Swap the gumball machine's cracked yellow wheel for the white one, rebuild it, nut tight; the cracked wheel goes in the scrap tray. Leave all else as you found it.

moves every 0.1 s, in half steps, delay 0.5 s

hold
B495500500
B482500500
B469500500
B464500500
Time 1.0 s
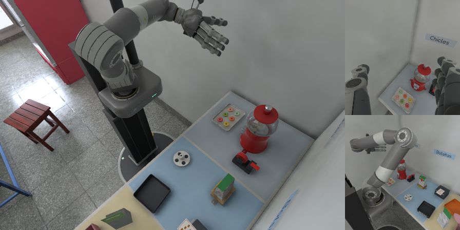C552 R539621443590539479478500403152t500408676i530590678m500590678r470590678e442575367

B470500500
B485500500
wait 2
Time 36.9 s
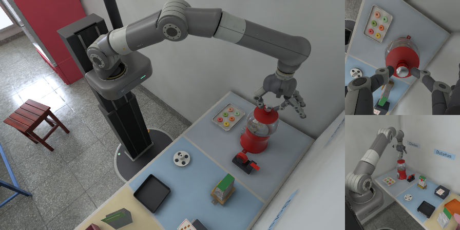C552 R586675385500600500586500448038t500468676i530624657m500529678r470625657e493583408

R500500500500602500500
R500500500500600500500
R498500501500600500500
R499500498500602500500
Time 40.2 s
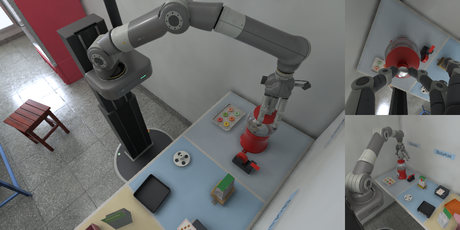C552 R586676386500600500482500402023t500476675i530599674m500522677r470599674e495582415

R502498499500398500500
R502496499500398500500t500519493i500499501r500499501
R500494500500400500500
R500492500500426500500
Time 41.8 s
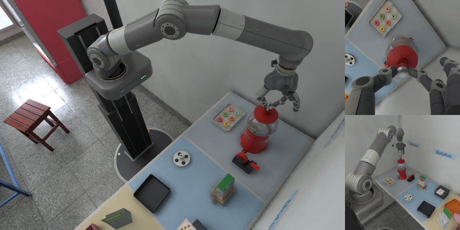C552 R584668386500600500599500489023t500476675i530594676m500522677r470594676e489578406

R389538536500518503500
R385544538500518503500
R386550539501520502500
R391560538501524502500
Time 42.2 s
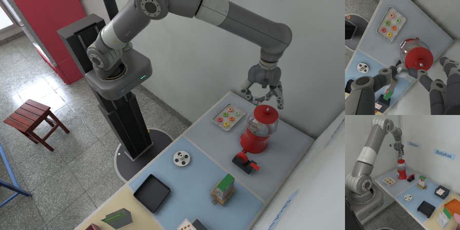C552 R567667392501600500596499472023t500476675i530594676m500522677r470594676e476560409

R398570537501528502500
R416588534501534502500
R438604529501536502500
R459618519500532503500
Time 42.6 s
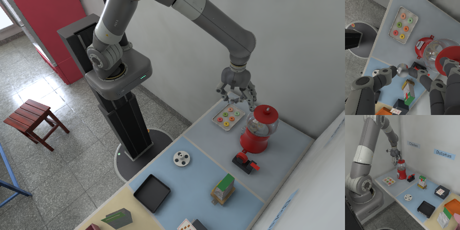C552 R542677401501600500591499459023t500476675i530594676m500522677r470594676e463548414

R475626514498526501500
R485628507500522500500
R491628505500520500500
R496624501499518498500
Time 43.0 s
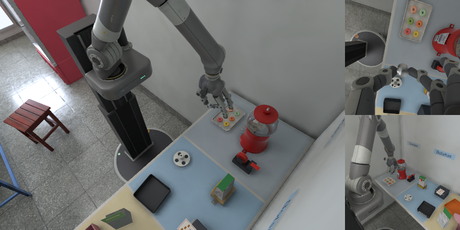C552 R523696409501600501578500437023t500476675i530594676m500522677r470594676e464548416

R500612500500518497500
R500588500500514497500
R502562499499510498500
R500540500
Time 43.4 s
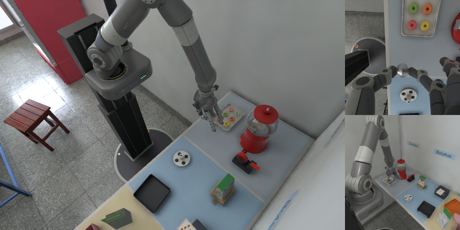C552 R519724411499600500565501424023t500476675i530594676m500522677r470594676e482564416

R500524500
R502510499
hold
hold
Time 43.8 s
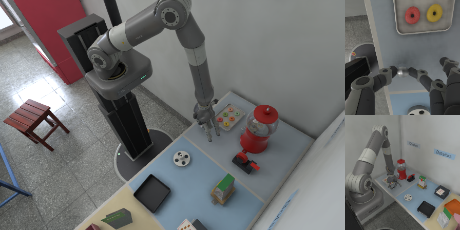C552 R519745411500600500556500417023t500476675i530594676m500522677r470594676e494580415

hold
hold
Rt500512496m500481493
Rt500503499m500495499
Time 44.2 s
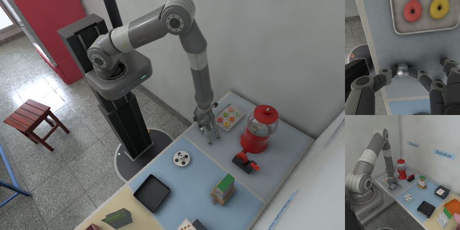C552 R519748411500600500556500417023t500476675i530594676m500522677r470594676e495583415

Rt500499500m500501500
Rt500498500m500502500
Rt500497500m500503500
Rt500495500i500504498m500504500r500504498
Rt500491500i500516492m500507500r500516492
Rt500493500i500520489r500517491
